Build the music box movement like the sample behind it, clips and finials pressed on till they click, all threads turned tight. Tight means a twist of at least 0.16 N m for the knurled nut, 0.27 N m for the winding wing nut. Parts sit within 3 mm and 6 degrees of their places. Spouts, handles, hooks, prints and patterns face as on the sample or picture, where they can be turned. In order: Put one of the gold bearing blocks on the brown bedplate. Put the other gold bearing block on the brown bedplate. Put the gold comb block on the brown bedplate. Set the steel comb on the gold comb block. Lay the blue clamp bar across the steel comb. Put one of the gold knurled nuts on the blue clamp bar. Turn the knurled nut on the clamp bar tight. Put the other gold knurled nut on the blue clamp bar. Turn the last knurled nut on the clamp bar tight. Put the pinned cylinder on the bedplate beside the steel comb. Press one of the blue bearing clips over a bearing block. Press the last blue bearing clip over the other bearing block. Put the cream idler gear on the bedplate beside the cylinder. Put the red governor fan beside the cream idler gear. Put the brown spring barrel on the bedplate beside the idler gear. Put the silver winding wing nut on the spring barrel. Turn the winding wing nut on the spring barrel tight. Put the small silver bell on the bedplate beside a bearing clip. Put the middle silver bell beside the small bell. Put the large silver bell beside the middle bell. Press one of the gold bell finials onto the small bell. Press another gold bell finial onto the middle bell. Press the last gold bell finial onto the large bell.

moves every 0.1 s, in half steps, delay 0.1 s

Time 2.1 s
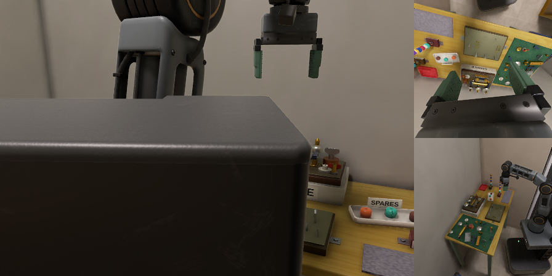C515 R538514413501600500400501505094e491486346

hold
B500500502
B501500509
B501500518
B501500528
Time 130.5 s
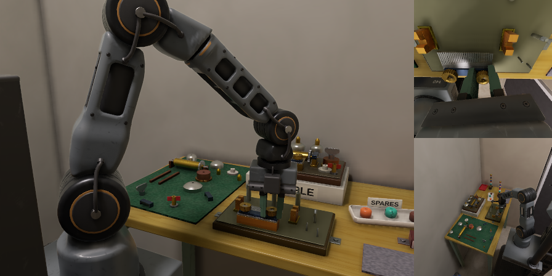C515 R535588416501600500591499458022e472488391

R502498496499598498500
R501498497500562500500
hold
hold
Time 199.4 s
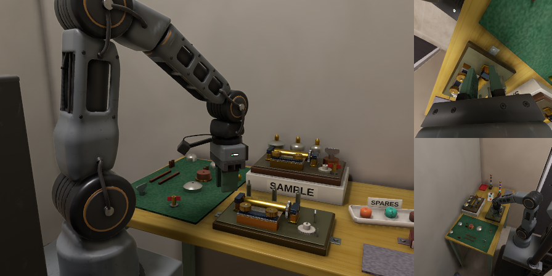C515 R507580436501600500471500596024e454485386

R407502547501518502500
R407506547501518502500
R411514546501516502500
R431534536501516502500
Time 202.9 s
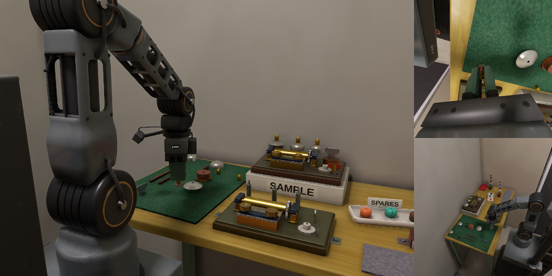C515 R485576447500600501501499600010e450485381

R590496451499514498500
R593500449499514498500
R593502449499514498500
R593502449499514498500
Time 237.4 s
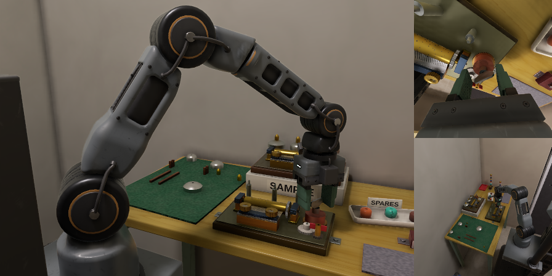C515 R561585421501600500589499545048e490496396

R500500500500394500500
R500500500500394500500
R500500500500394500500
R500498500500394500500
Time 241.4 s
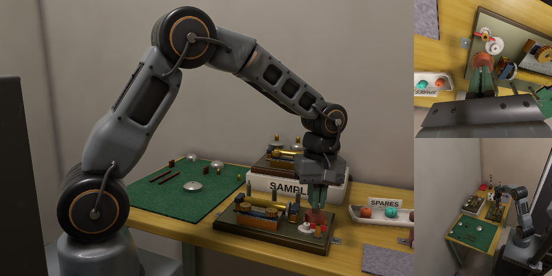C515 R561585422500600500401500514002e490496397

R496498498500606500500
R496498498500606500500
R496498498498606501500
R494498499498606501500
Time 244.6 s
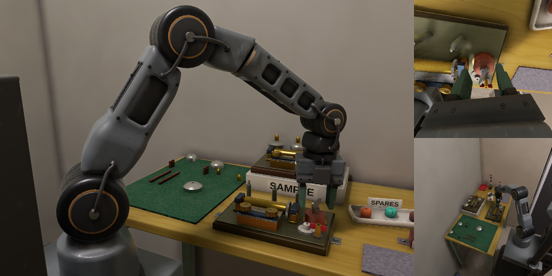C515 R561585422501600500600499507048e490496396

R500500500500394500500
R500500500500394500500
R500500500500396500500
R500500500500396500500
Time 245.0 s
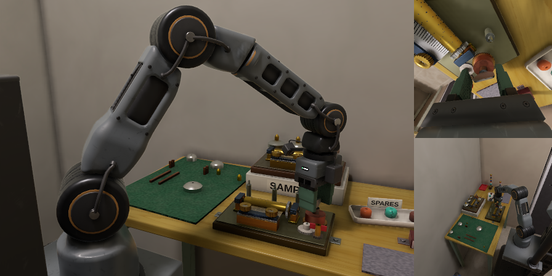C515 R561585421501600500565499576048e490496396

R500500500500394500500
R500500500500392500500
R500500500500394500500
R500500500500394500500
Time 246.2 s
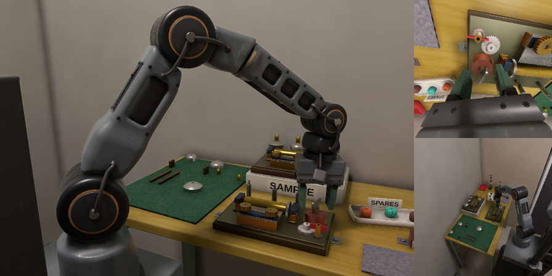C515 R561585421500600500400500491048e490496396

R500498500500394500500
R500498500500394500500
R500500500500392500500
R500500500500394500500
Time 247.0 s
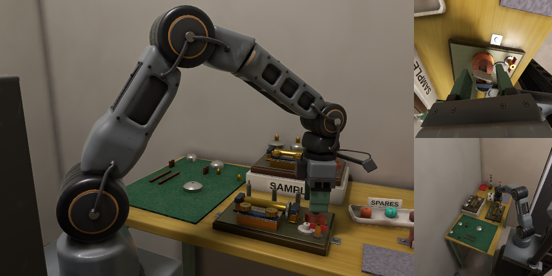C515 R561585421501600500508500400048e490496396

R500500500500478500500
R500500500500496500500
hold
hold
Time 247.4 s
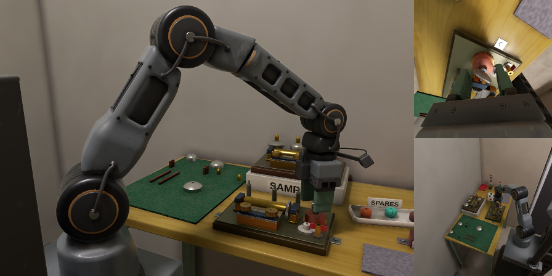C515 R561585421501600500518500402047e490496396

R500500500500500500460
R500500500500500500463
hold
hold
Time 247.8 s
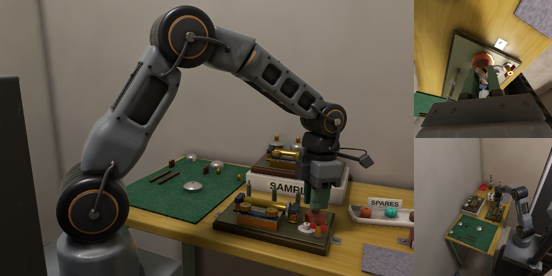C515 R561585421501600500518500402010e490496396

hold
hold
R500500500500544500500
R500500500500588500500
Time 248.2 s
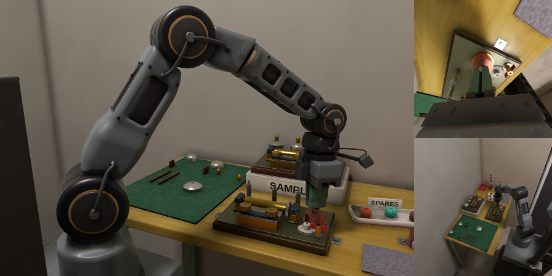C515 R561585421501600500506500400002e490496396

R500500500500606500500
R500500500500606500500
R500498500500606500500
R500498500500606500500
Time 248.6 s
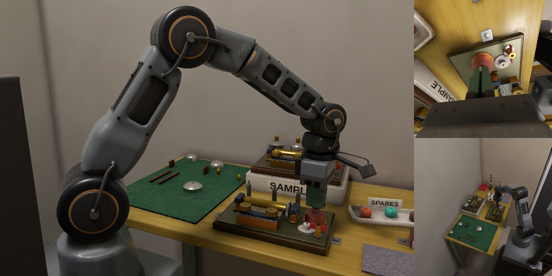C515 R561585422500600500434500425002e490496397

R499498498500606500500
R499498498500606500500
R499498498500606500500
R499498498500604500500
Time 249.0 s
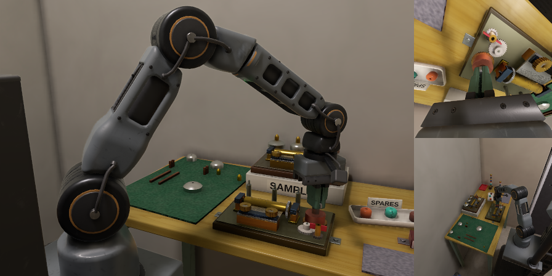C515 R561585422500600500400500494002e490496397

R496498498500606500500
R496498498500608500500
R496498498500608500500
R496498498500606500500
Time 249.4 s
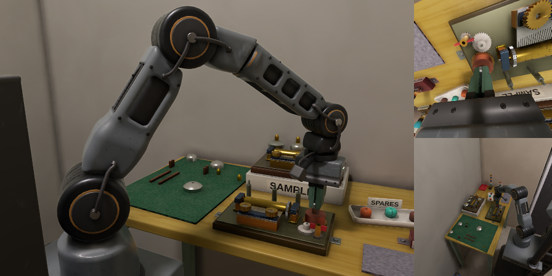C515 R561585422500600500426500567002e490496397

R494498499500606500500
R494498499500606500500
R494498499498606501500
R494498499498606501500
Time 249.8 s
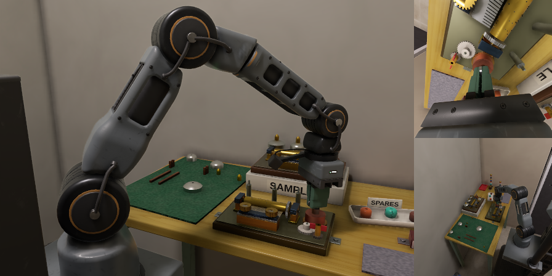C515 R562585421501600500496500600002e490496396

R493498500500606500500
R494498501500606500500
R494498501498606501500
R494498501498606501500
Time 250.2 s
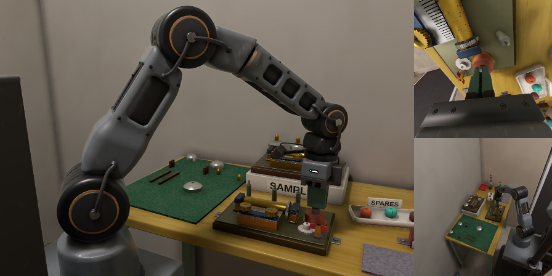C515 R561585421501600500568499573002e490496396

R494498501500606500500
R495498503500606500500
R495498503501606502500
R497498502501606502500
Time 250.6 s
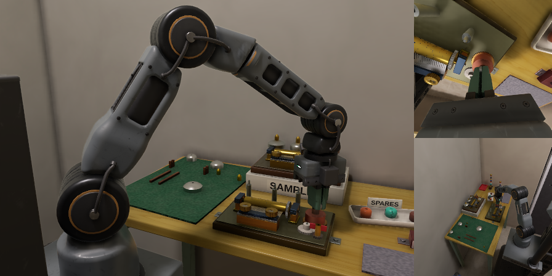C515 R561585421501600500600499504002e490496396

R498498504501606502500
R498498504501606502540
R498498504501606502540
R498498504501600502540
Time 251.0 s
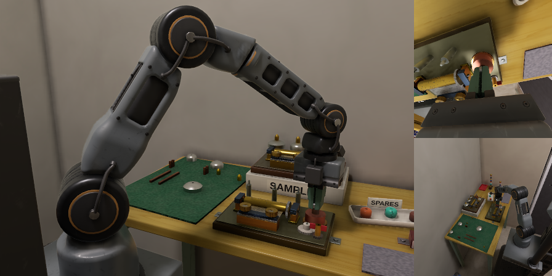C515 R561586421501600500573499432002e490496396

R499498503501564502540
R499498503500524500540
R500498500500504500535
hold
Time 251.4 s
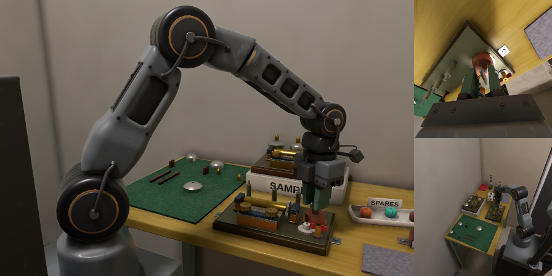C515 R561585422501600500551499414031e490496397

R500500500
hold
hold
R500500500500456500500
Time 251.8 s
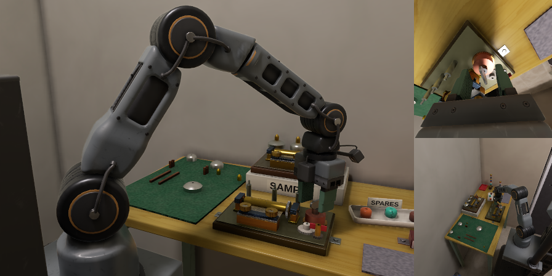C515 R561585421500600500551500414048e490496397

R500500500500412500500
R500500500500394500500
R500500500500394500500
R500500500500394500500
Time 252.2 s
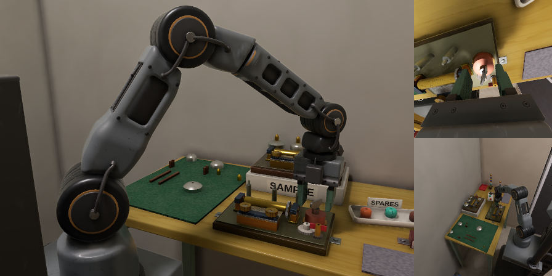C515 R561585421501600500595499468048e490496397

R500500500500394500500
R500500500501394502500
R500500500501394502500
R500500500500396500500
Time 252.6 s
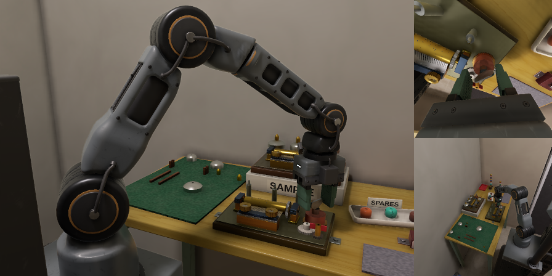C515 R561585421500600500589500545048e490496396

R500498500500394500500
R500498500500394500500
R500500500500394500500
R500500500500394500500
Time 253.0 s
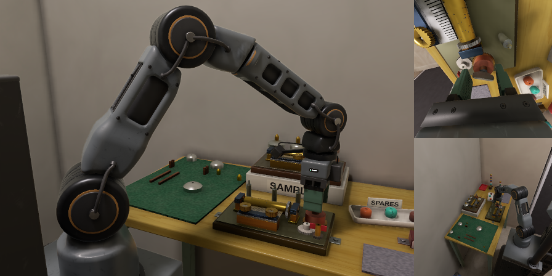C515 R561585421501600500531500595048e490496396

R500500500500394500500
R500500500500394500500
R500500500500394500500
R500500500500394500500
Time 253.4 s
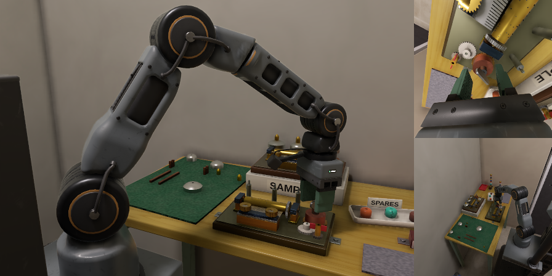C515 R561585421501600500454500589048e490496396

R500500500500396500500
R500500500500394500500
R500500500500394500500
R500500500500394500500
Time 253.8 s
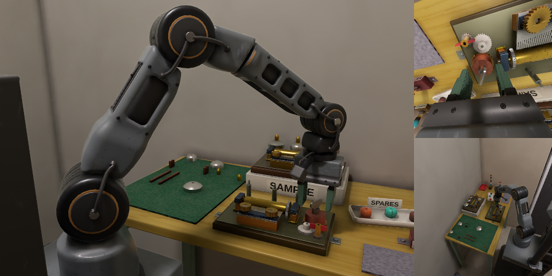C515 R561585421501600500405501530048e490496396

R500500500500394500500
R500500500500394500500
R500500500500396500500
R500500500500396500500
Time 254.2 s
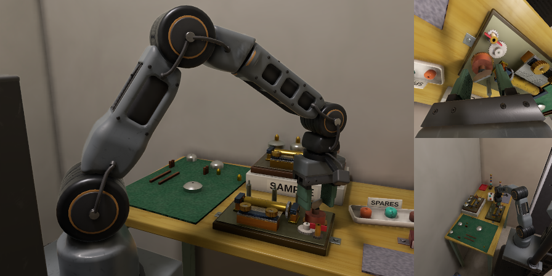C515 R561585421501600500412501453048e490496396

R500500500500394500500
R500500500500394500500
R500500500500394500460
R500500500500394500460
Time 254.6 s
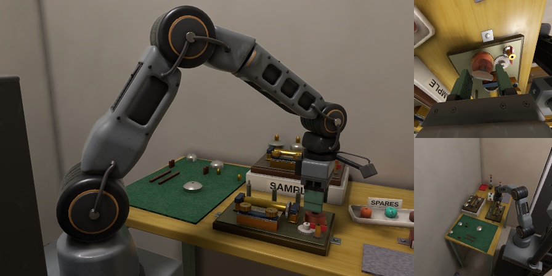C515 R561585421500600500471500404048e490496396

R500500500500402500460
R500500500500438500500
R500500500500478500460
R500500500500496500464
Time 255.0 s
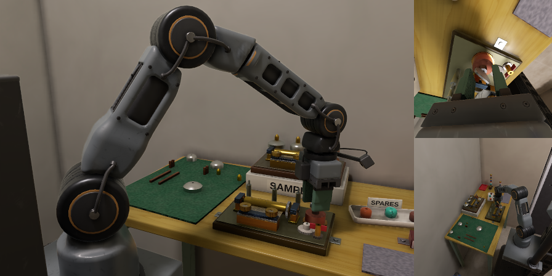C515 R561585421500600500518500402027e490496397

hold
hold
hold
hold
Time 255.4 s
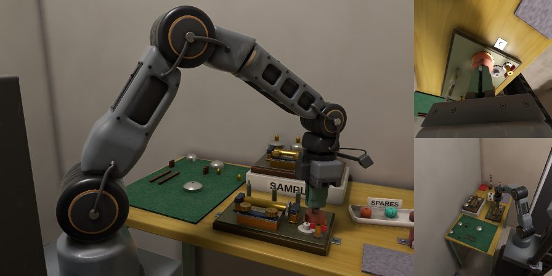C515 R561585421500600500519500402002e490496396

hold
R501498502500546500500
R501498502500590500500
R500500500500486500500
hold
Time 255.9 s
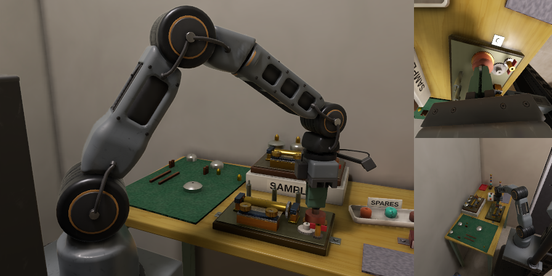C515 R561585421500600500490500401002e490496396

hold
hold
hold
hold
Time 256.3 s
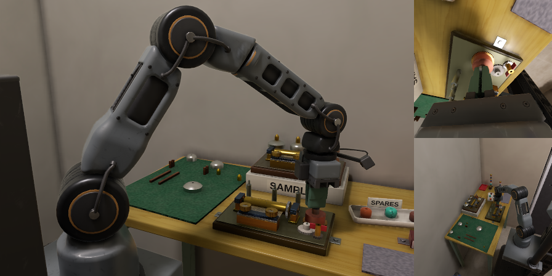C515 R561585421500600500512500401002e490496396

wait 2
R500500500500520500500
R500500500500544500500
R500500500500562500500
R500500500499564498500
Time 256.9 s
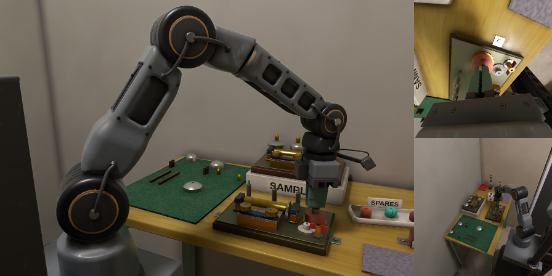C515 R561585421500600500495500400002e490496397

R500500500499546498500
hold
hold
hold
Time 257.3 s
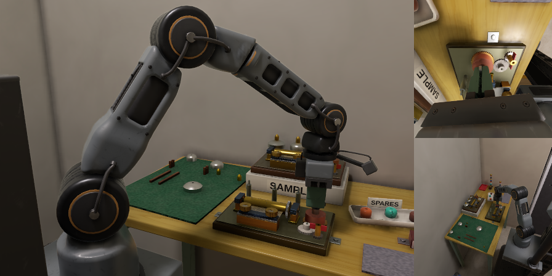C515 R561585422500600500475500403002e490496397

R500500500500510500510
hold
hold
hold
hold
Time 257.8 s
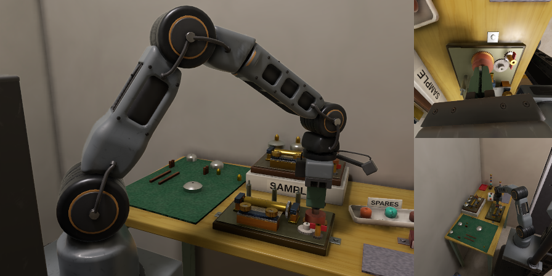C515 R561585422500600500474500404007e490496397

hold
hold
hold
R500488500
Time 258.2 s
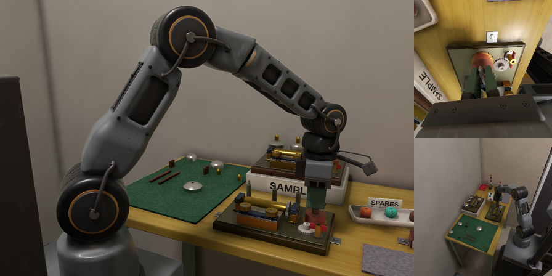C515 R561585421500600500471500404012e490496397

R498476501500502500537
R491458513500506500500
R482448528502510499500
R466458555502520499500
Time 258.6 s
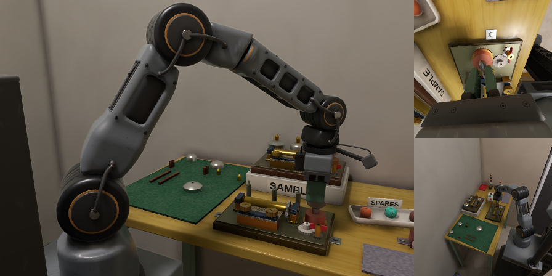C515 R559579423500600500468500405012e486494396

R451478576502528499500
R443492590503532501500
R443496593504532500500
R443500590504532500500
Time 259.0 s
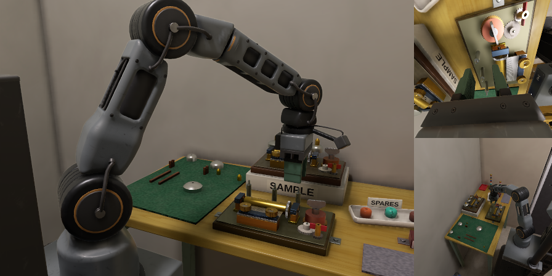C515 R549574440501600502449502414045e480492400

R443502590504532500500
R442500591504534500500
R442500591504534500500
R442500591506532501500
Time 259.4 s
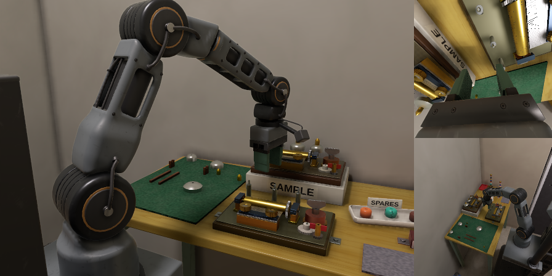C515 R536574460503600504429505429049e476492406

R443502590506532501500
R443502590506532501500
R443500590506532501500
R444500592506532501500
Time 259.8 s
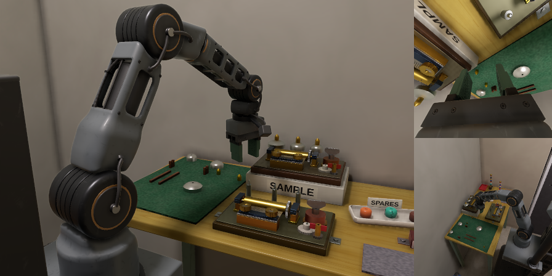C515 R523574479504600507415507448049e473494414

R444500592506532501500
R443500590506534501500
R443500590506534501500
R443500590507532503500
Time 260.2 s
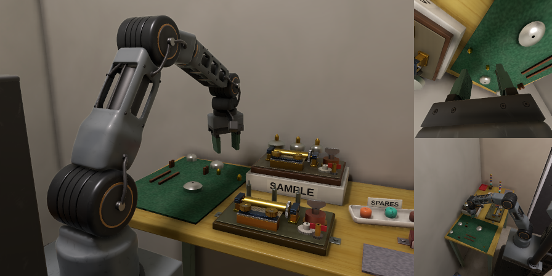C515 R511574499505599510405508471049e471499424

R444500592508532502500
R442500591507532503500
R442502591507532503500
R444502592507532503500
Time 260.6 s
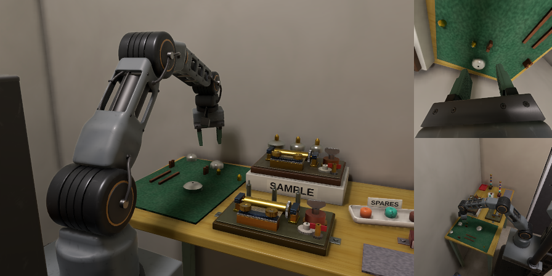C515 R498574518506599513400507495049e468507435

R445502589507532503500
R445508589507532503500
R447520585507532503500
R459540566507532503500
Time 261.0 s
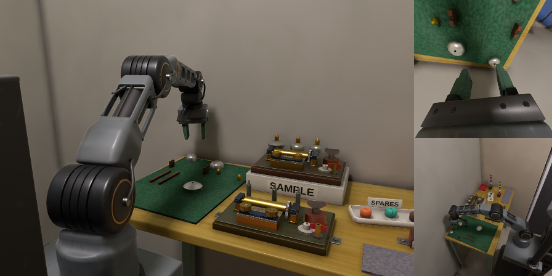C515 R486575538507598516402504519049e464523449

R476554541507530503500
R489548521507524503500
R497532507506514501500
R500514500503506501500
